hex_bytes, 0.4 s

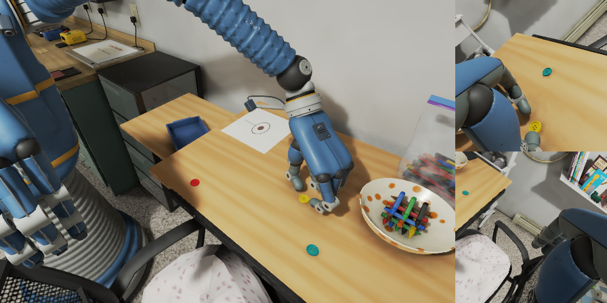R -310 313 260, 0 100 0, 72 0 -69, 154, tips 26 -17 196, 37 167 199, 7 168 200, -22 168 194. L 188 519 419, 0 100 -2, -45 2 89, 19, tips 29 -43 176, 31 -107 179, 10 -70 120, -18 -65 106. Camera 1371, -3 65 76, 100 4 0

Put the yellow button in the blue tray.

7FF7FC7FE800800800000800800800800800800800800800800800800806800881800800800DFF800800800800800800800800800800800800
